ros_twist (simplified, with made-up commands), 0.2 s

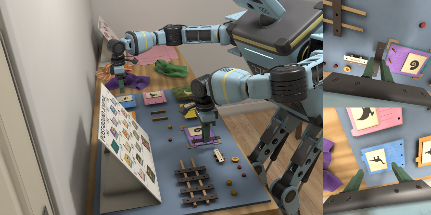R 604 -499 89, 0 0 -100, 31 95 0, 80. L 492 105 65, 1 1 -100, -29 -96 -1, 19. Base. Camera 1072 1084 763, -35 -83 -44, -90 43 -9

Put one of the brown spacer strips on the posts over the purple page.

right_twist: {linear: {x: -0.004, y: 0.002, z: -0.075}, angular: {x: 0.04, y: -0.02, z: 0.00}}
right_gripper: {position: 0.080}
left_twist: {linear: {x: -0.027, y: -0.077, z: 0.000}, angular: {x: 0.00, y: 0.00, z: 0.00}}
left_gripper: {position: 0.010}
cmd_vel: {linear: {x: 0.000, y: 0.000}, angular: {z: 0.00}}
